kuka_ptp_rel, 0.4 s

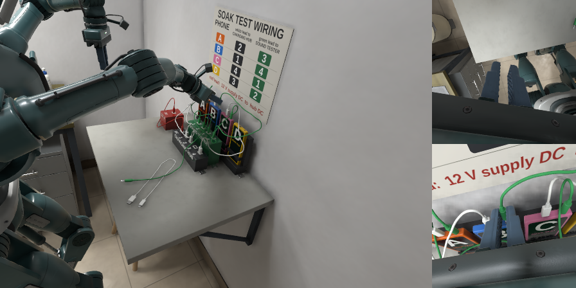R joints 108 -7 -125 60 -119 50 -90, 702 49 222, 86 0 -52, 0 -100 1, 9. L joints 135 62 -102 124 -60 98 -143, 329 233 312, 6 -3 -100, -43 -90 0, 13. Torso joints 413. Base. Camera 192 -689 606, 49 68 -55, 85 -51 14

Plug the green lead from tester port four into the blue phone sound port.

R: PTP_REL {A1 -2.39, A2 0.92, A3 2.70, A4 0.00, A5 -3.66, A6 1.12, A7 0.24}
R: GRIP(0.0)
L: PTP_REL {A1 -0.07, A2 -0.01, A3 -0.05, A4 -0.10, A5 -0.06, A6 -0.02, A7 -0.10}
